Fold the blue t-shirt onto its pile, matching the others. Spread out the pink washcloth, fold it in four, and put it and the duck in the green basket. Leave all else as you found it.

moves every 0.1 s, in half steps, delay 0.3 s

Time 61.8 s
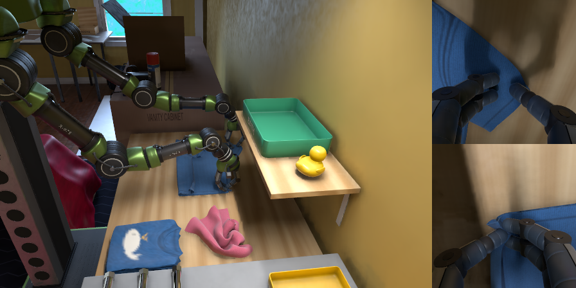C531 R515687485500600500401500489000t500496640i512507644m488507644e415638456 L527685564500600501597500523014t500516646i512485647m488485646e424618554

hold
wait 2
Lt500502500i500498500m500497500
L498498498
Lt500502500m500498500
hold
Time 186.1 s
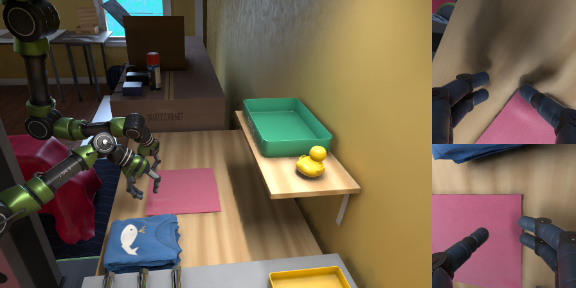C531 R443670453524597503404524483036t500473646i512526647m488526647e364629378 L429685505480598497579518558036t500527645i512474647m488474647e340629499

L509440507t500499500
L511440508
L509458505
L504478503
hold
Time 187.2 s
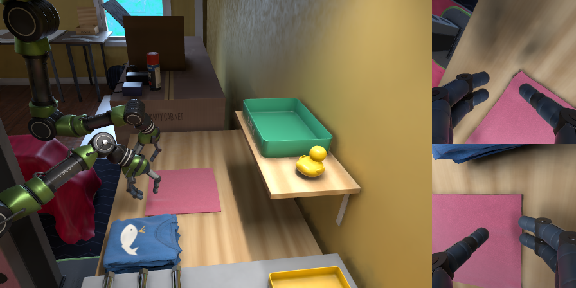C531 R443670453524597503404524483036t500473646i512526647m488526647e364629378 L431672507480598497579518558036t500527646i512474647m488474647e343629499

R546500501499506508500 L548496507501508496500
R557498500501506508500 L559496511501508494500
R569498500501508510500 L569496512499510492500
R575500501501508510500m500499500 L575496513499510492500t500499500i500501500m500501500
R577500501499508510500 L579496511499512492500
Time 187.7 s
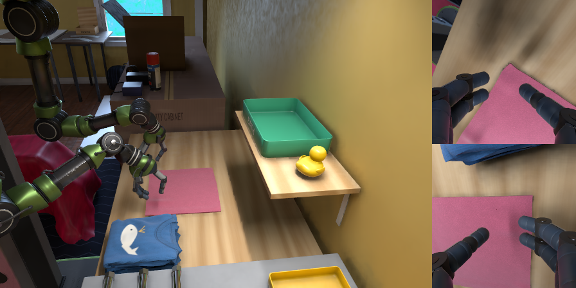C531 R450670453521598503403521486035t500473646i512526647m488526647e366630382 L438672508481598498581517555036t500527646i512474647m488474647e348630499

R577502501499508510500 L581496512499512492500
R576502503499508510500 L581498512499512492500
R576504503499508510500i500499500 L579500513501510492500
R578504503499508510500 L579502513501510492500
R578508503501510510500 L579504511499512492500
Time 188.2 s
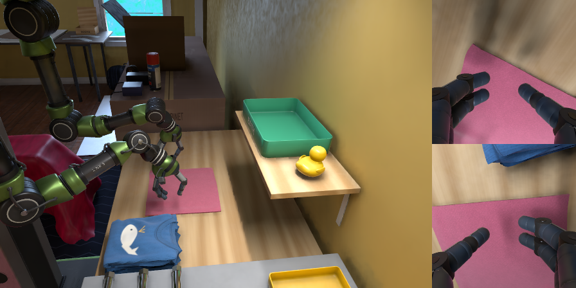C531 R467670453512599501401512491035t500474646i512526647m488525647e377630394 L455671511486599498587513548035t500526646i512475647m488475647e361630499

R576510503501510510500 L579506511499512492500
R574514503501508510500t500501500i500499500m500499500 L579510511499512492500t500499500
R574518505499508510500 L577516513499510490500
R570524506499508510500 L573522511499510492500
R562532505499506508500 L565532509501508492500
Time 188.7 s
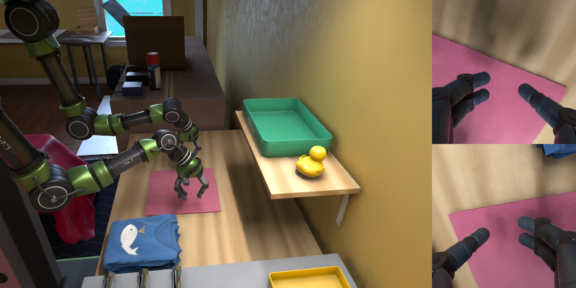C531 R485673454504600500400504498034t500474646i512525647m488525647e392627404 L474673514491600499591508540034t500526646i512475647m488475647e376628500

R548538503499504506500 L555538508501506494500
R534540501 L538540505
R518536501 L522536501
R506528501 L508528499
R502518500 L502520498
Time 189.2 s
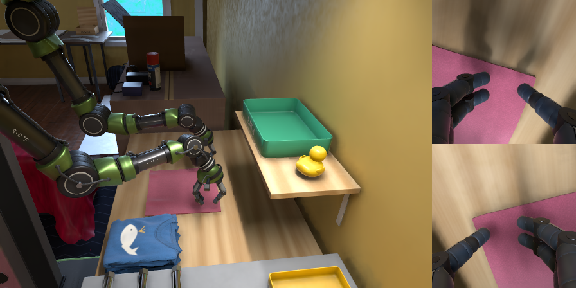C531 R499680455496600499400496503033t500474646i512524647m488524647e408620411 L490679516496600499594504534034t500525646i512475647m488475647e388624502

R500514500 L498514500
R498514498 L498514500
R498514498 L498514500
R498512500t500501500 L498512500t500499500
R496508499t500505499i500496499m500496499 L496508499t500495498i500503499m500503499
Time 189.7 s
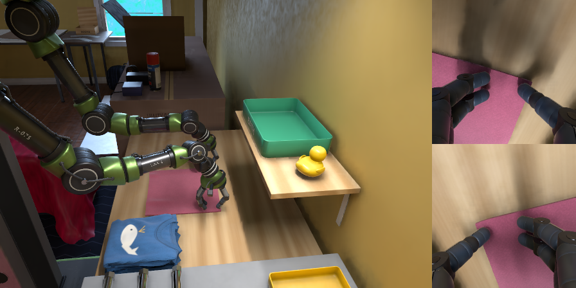C531 R501685456496600499400496503033t500474646i512524647m488524647e411618413 L492685516497600499594503534034t500525646i512475647m488475647e391623502

R494508499t500510497i500492498m500492498 L494506497t500490497i500508498m500508498
R492508499t500518494i500485496m500485496 L492506497t500482494i500514496m500514496
R492506499t500524489i500480493m500480493 L492504497t500476489i500520493m500520493
R490504499t500520491i500482494m500482494 Lt500477489i500520493m500520493
Rt500511496i500489497m500489497 L494500497t500486494i500514496m500514496
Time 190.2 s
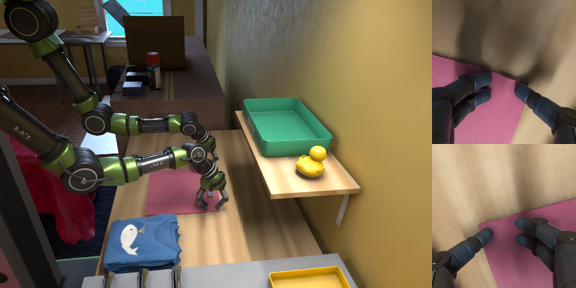C531 R501687456497600500400497503022t500481644i512520645m488520645e411618413 L491687516497600500594503534023t500519644i512479645m488479645e391623502

R492500499t500506499i500493499m500494499 L492498497t500492497i500508498m500509498
R492500499i500494499 Lt500492497i500507498m500508498
R490502499t500506499m500494499 L492500499t500492497i500507498m500508498
Rt500508497i500493497m500493498 L492500499t500490496i500508497m500509497
R492502499i500492497m500492498 L492500497t500488495i500510496m500510496
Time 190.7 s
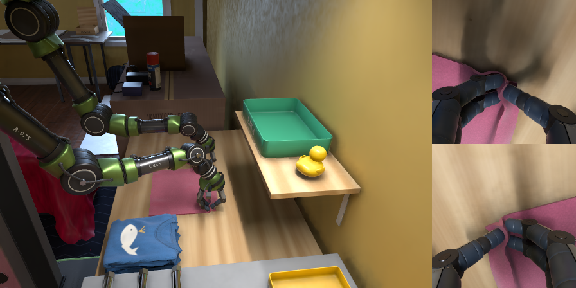C531 R500687456497600500400497503000t500492640i512509644m488509643e410619413 L490687516497600499594503534000t500507640i512491643m488490643e390624502

R490502499t500511495i500490496m500490496 L492500497t500485493i500512495m500513495
Rt500515493i500487495m500487495 L494500497t500482490i500515493m500516493
R490504499t500518490i500484493m500485493 L494500497t500481490i500516493m500517493
Rt500520489i500482492m500483492 L494500497t500480489i500517492m500518492
R490504499t500521488i500482491m500482491 L492500497
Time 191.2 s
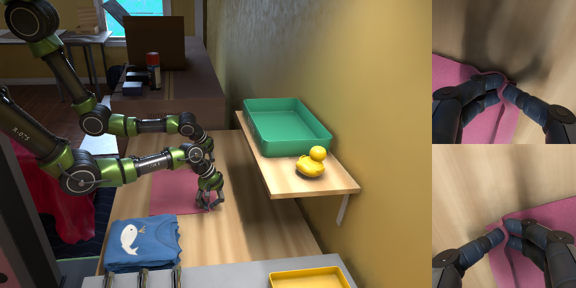C531 R498687456497600500400497503000t500492641i512509644m488509644e409619412 L489687515497600499594503534000t500506641i512491643m488490644e388624502

Lt500480488i500518492
R490504497i500482491 L494500497m500518491
hold
L496502499
hold
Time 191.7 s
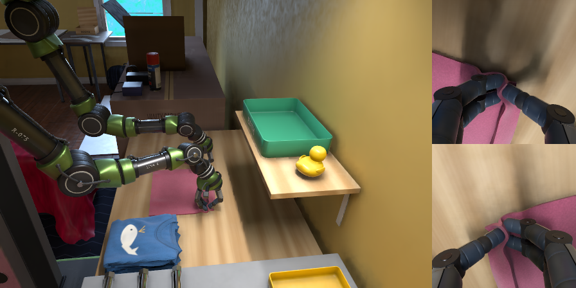C531 R497687456497600500400497503000t500493641i512508644m488508644e408620412 L488687515497600499594503534000t500506641i512492644m488491644e387625502

hold
R494500499 L496498499
R494498499500500498500 L496496499
R492492499 L494490499500500498500
R490486497501500496500 L492484499501500496500
R486476496501500494500 L488476498501500494500m500519491
R482470495501500494500 L484470498501500492500
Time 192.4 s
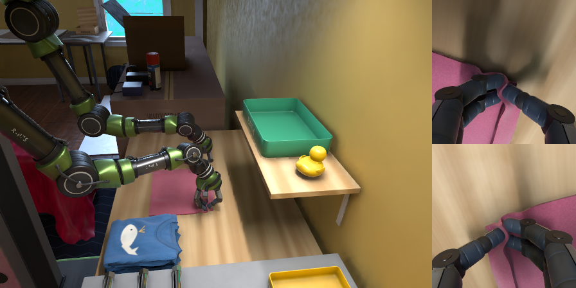C531 R497687456497600500400497503000t500493641i512508644m488508644e407620412 L488687515497600499594503534000t500506641i512492644m488491644e387625501

R476464497501500492500 L478462497501500492500
R472460496501500490500 L472460496501500490500
R466460495501502490500 L466460495501500490500
R462462495501500490500 L460462494501500490500
R457464492501500490500 L456464494501500490500
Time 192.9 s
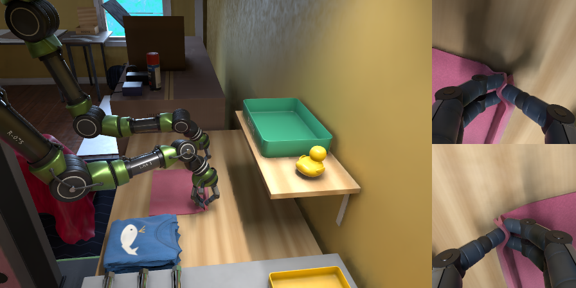C531 R494682455501600500400501503000t500493641i512508644m488508644e403622409 L485682515501600500594499534000t500506641i512492644m488491644e382627501

R455470491501500490500 L454468493501500490500
R451474493501500490500 L452474493501500490500
R451480493501500490500 L451478493502500488500
R449486491501500490500 L449486493502500488500
R447492490502500488500 L449492493501500490500
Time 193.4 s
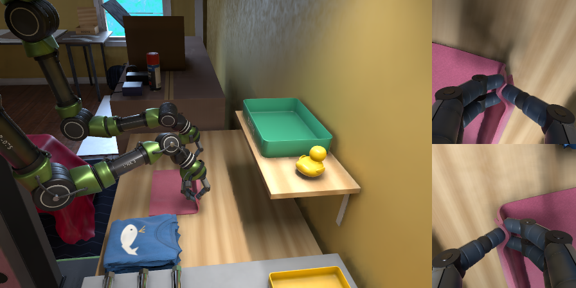C531 R486674454509600502400509503000t500493641i512508644m488508644e392626404 L477674514509600501594491534000t500506641i512492644m488491644e370629500

R447498490502500488500 L449498491501500490500
R449504493501500490500 L449504491501500490500
R451512493501500490500 L451510493502500488500
R452518493501500490500t500521487 L452516493502500488500
R454524493502500488500 L454524493504500488500
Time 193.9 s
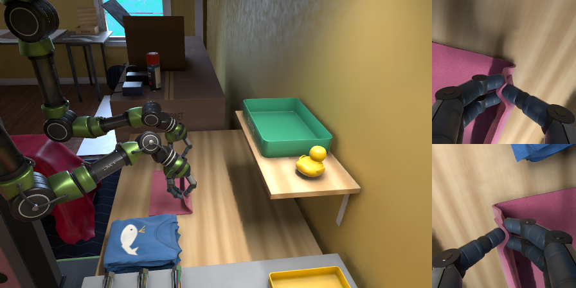C531 R475671453518598503402518503000t500493641i512508644m488508644e381629397 L466671512517598502592483534000t500506641i512492644m488491644e355630499

R456528494501500490500 L456528494501500490500
R461532492501500490500 L460532494501500490500t500479487
R467534493501500490500 L466534495501500490500
R474532496501500490500 L474534496501500490500
R478530497501500492500 L480530497501500492500
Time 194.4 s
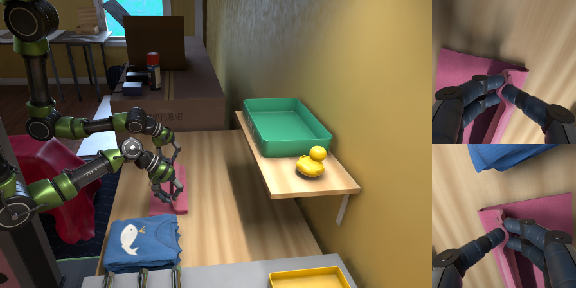C531 R465675451526597504403526504000t500493641i512508644m488508644e372630389 L456675511526597504591475534000t500506641i512492644m488491644e339629498

R484524498501500494500 L484524498501500492500
R488520496501500494500 L488520496
R492514497 L490514497501500496500
R494510497 L494508499
L496504499
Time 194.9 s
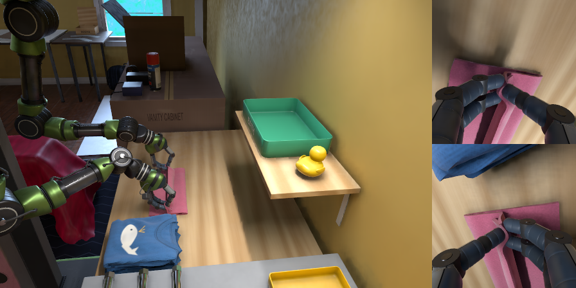C531 R459682451532595505405532504000t500493641i512507644m488508644e367630384 L451682510532595504589468534000t500506641i512492644m488491644e331627497

hold
hold
hold
R494498499499502506500t500517491i500486494m500486494 L494498499499500506500t500483491i500513494m500515494
R490496501498502514500t500516492i500487494m500487494 L490496497498500514500t500485493i500512495m500513495
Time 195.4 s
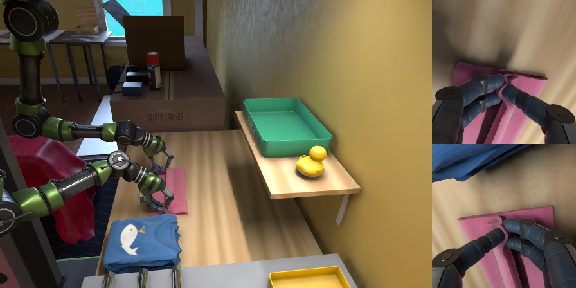C531 R458684450534594505406533504000t500493641i512507644m488508644e366630383 L450684510534594504588467533000t500506641i512492644m488491644e330626498

R490496503497500522500t500510496i500492497m500492497 L490496497497500522500t500491496i500508497m500509497
R492498501496500528500t500498501i500502500m500502500 L492498497496500528500t500503501i500498500m500499500
R494500501496500530500t500489503i500509502m500509502 L494500497496500530500t500512504i500491502m500492502
R494500501495500532500t500488504i500510502m500510502 L496500497495500532500t500513504i500491502m500492502
R494500501495500532500t500484504i500513502m500512502 L494500497495500534500t500516503i500488502m500488502
R492498499495500534500t500493502i500507501m500506501 L492498497495500534500t500507501i500494501m500495501
